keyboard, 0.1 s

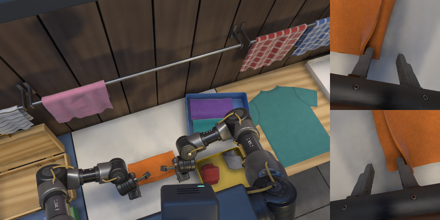R 67 1246 223, -12 99 -1, -31 -2 95, 43. L -132 1246 154, 10 99 6, 31 3 -95, 44. Camera 1284, 0 91 42, 100 0 0

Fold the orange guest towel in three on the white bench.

R> d1 s3 z2 L> d1 r1 s3 z2
